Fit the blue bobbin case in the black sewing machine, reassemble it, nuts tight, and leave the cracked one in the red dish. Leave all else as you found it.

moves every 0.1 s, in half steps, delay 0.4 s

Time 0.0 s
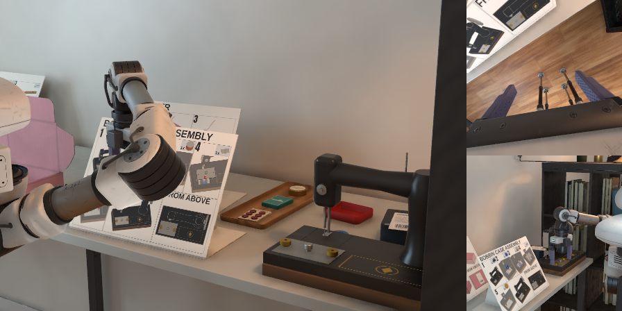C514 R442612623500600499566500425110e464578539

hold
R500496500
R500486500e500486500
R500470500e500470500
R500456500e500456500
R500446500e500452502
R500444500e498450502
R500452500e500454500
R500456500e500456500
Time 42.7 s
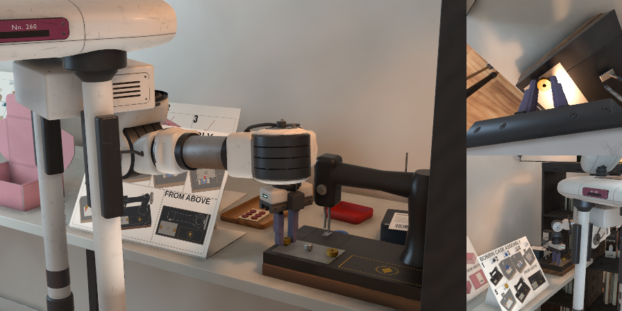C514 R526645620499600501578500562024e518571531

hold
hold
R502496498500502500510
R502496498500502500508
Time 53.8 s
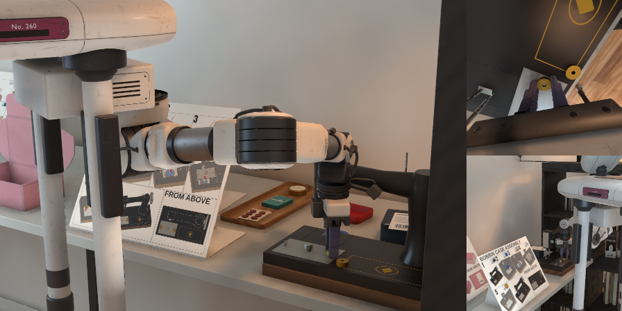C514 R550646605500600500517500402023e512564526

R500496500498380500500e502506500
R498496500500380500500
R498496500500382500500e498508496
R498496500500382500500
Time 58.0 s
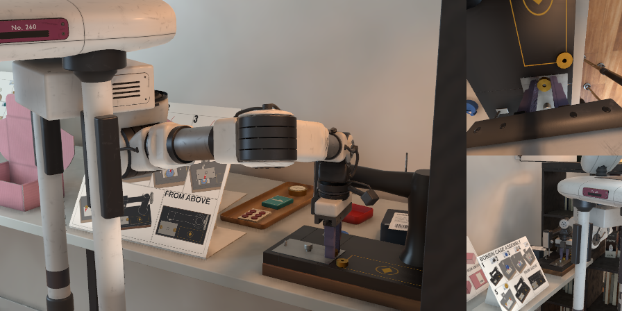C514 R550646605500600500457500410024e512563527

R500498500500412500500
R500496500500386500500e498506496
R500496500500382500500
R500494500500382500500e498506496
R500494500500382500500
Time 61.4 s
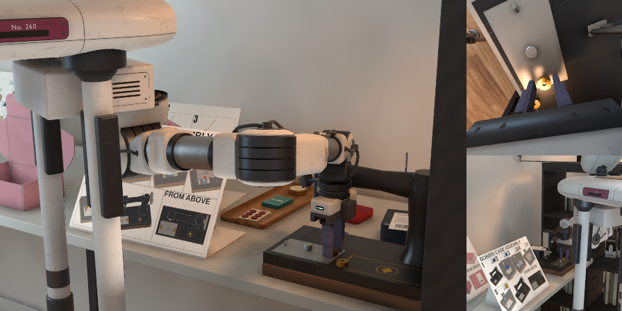C514 R550646605500600500576500564032e511570525

R500500500502618500500e500488504
R500498500502620500500
R500498500500620500500e502488504
R500500500500618500500
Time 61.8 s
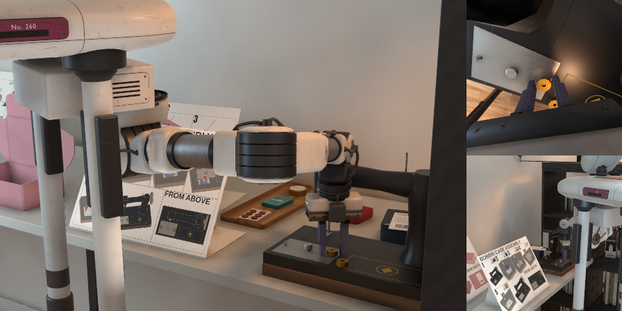C514 R550646605500600500600500498032e512569525

R500500500500618500500e502488504
R500500500502618500500
R500500500502618500500e498486502
R500500500502618500500
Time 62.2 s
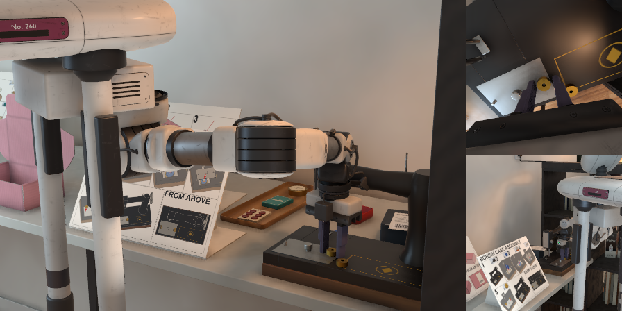C514 R550646605500600500565500424032e511567525

R500500500500594500468
R500500500500550500500e502494504
R500500500
hold
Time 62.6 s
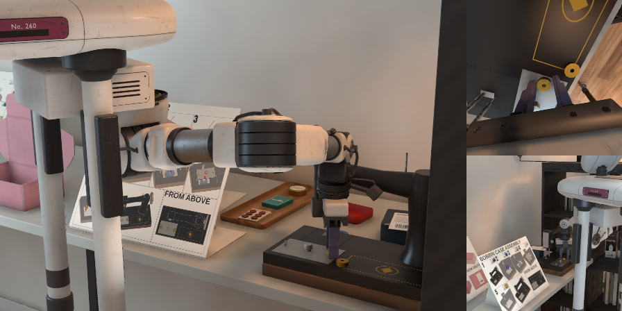C514 R550646605500600500489500401032e511565526

hold
hold
R500500500500476500500
R500498500500432500500e500504500
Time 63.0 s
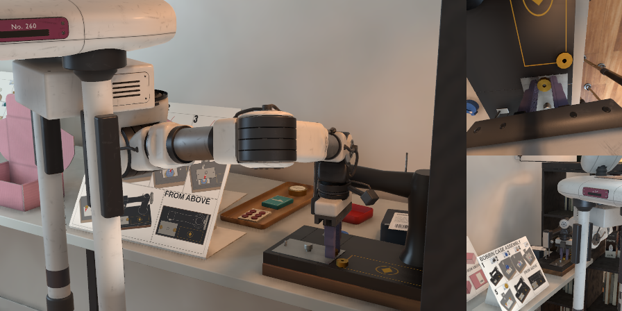C514 R550646605500600500457500409024e512564526

R500498500500396500500
R500496500498382500500e500510498
R500496500498382500500
R500494498498382500500e500506498
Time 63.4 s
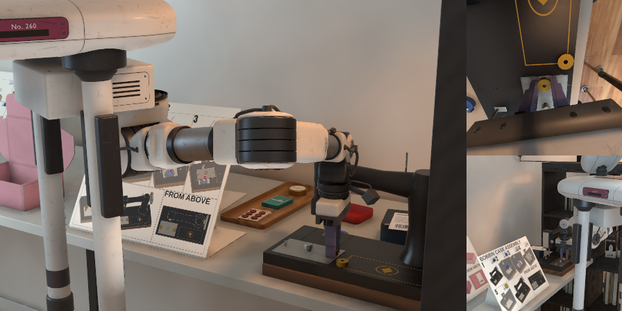C514 R550646605500600500477500403023e512564526

R500494498498382500500
R500494498498382500500e500506498
R500494498498382500500e500502500
R500494498498382500500
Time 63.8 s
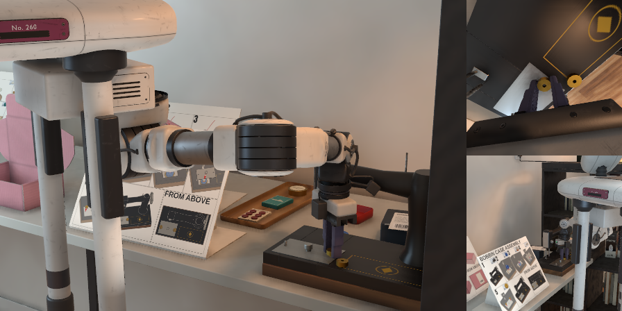C514 R550646605500600500546500411023e511566525

R500494498498380500500e498504496
R500494498500380500500
R500494498500382500500e498500498
R500494498500382500500
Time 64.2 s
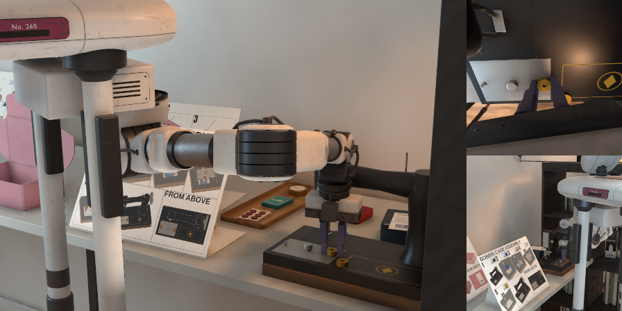C514 R550646605500600500597500474023e512568525

R500494498498382498500e500502500
R500494498500382498500
R500494498500406500500e500500500
R502494498500450500500
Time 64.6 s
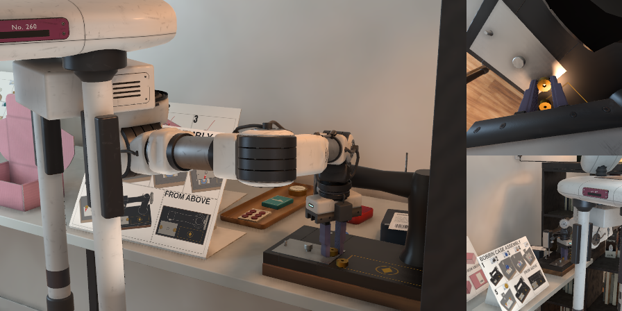C514 R550646605499600500584500554023e511570525

hold
hold
hold
R502496498500500498510
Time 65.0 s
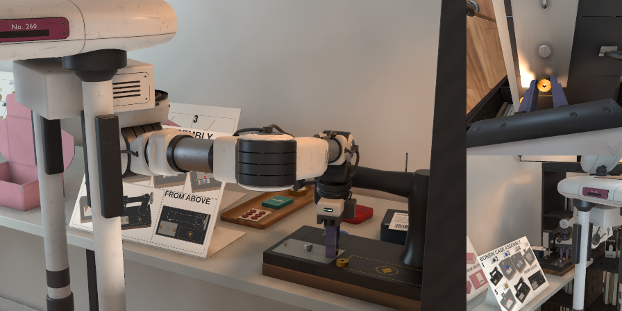C514 R550646605499600500526500597023e512571524

R502496498500500498509
hold
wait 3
R498500502500526500500
R498500502500570500500
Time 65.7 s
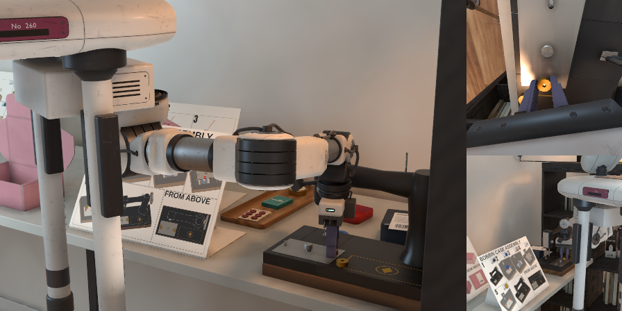C514 R550646605500600500525500597026e511571524

R500502500500604500500e502492504
R500502500500616500500
R500502500500618500500e502490504
R500502500502618500500
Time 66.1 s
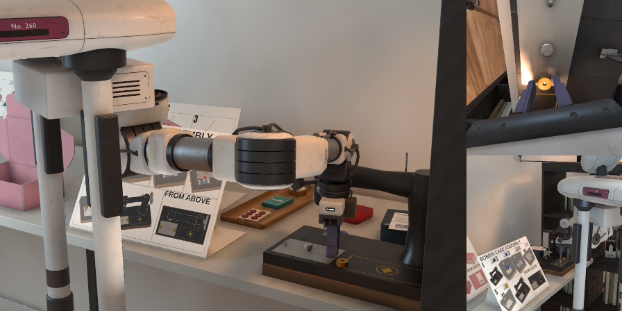C514 R550645605500600500531500595032e511571524

R500502500502618500500e500492502
R500502500502620500500
R500500500500620502500e502488504
R500500500500618502500
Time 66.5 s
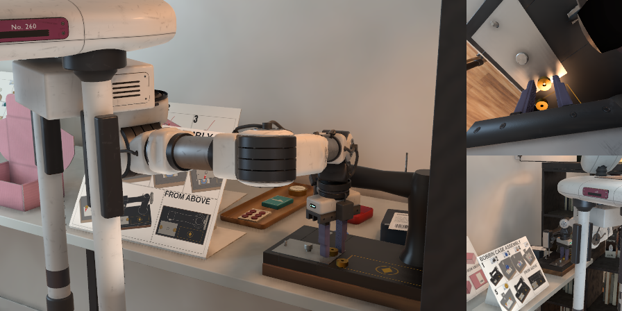C514 R550645605500600500588500548032e512570525

R500500500500618500500e500488502
R500500500500618500500
R500500500500618500500e500486502
R500500500502618500500
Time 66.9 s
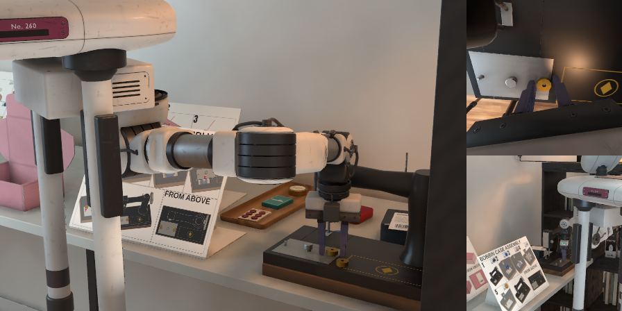C514 R550646605500600500590500457032e512568525

R500500500500618500500e498486500
R500500500500618500500
R500498500500594500468e500486504
R500500500500550500500
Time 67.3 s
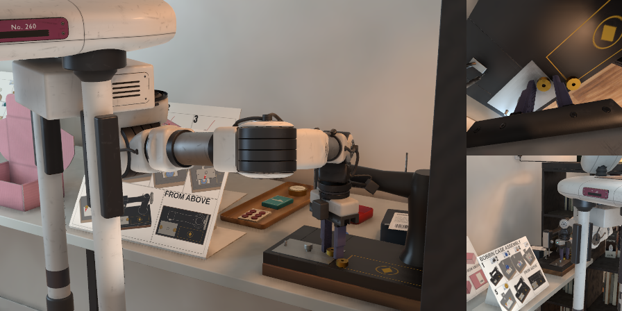C514 R550646605500600500539500408032e512567526

R500500500
hold
hold
R500500500500500500500
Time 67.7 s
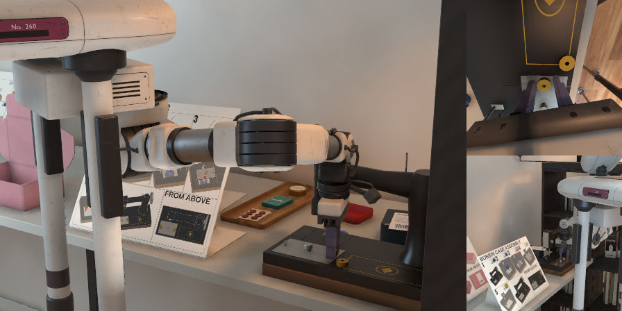C514 R550646605500600500464500407032e512564526

hold
hold
R500498500500476500500
R500498500500432500500
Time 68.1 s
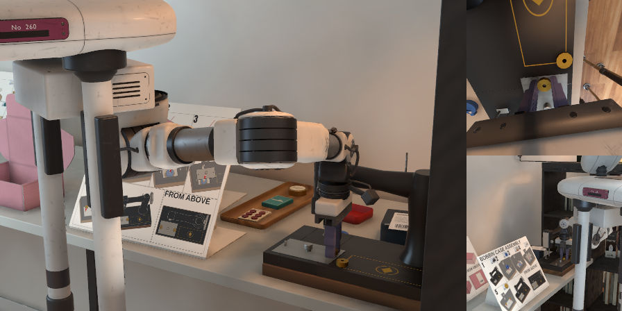C514 R550646605500600499458499409024e512564526

R500498500500396500500e498508496
R498496500500382500500
R498496500500382500500e498506496
R498494500500382500500
R500494498500382500500e500506500
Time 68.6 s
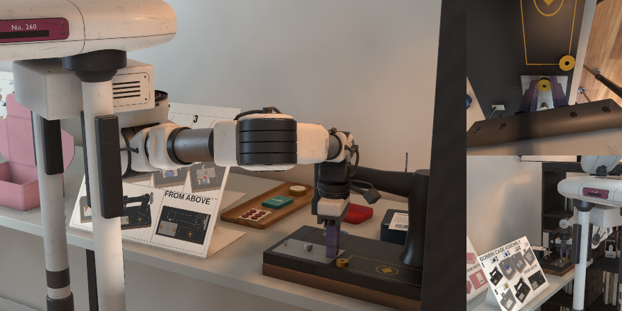C514 R550646605500600500477500403023e512565526

R500494498500382500500
R500494498498382500500e498504496
R500494498498382500500
R500494498498380500500e500504498
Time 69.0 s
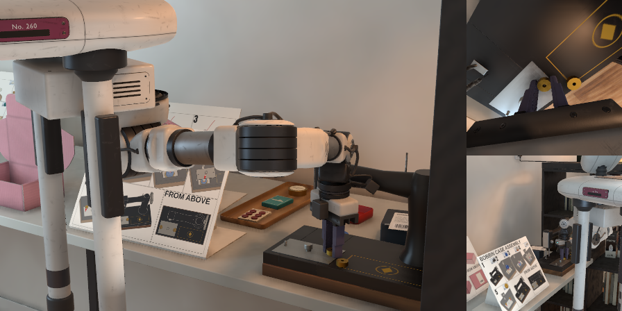C514 R550646605500600500555500417023e512567525

R500494498500380500500
R500494498500382498500e496502496
R500494498500382498500
R500494498500382498500e498498500
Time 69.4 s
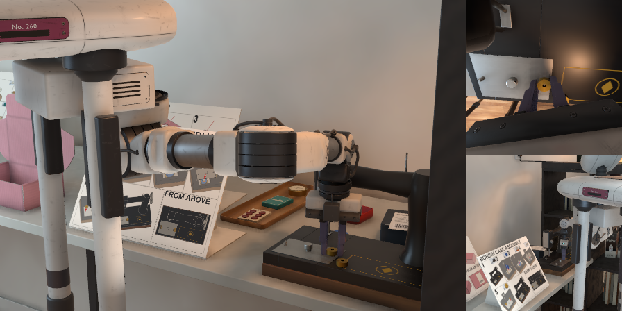C514 R550646605500600500599500484023e512569525

R500494498500382500500
R500494498498406498500
R502494498500450498500
hold
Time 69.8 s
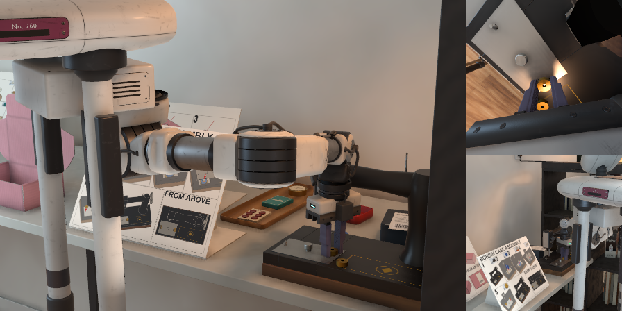C514 R550646605500600500578500563023e511571524

hold
hold
R500496498500500500510
R500496498500500500509
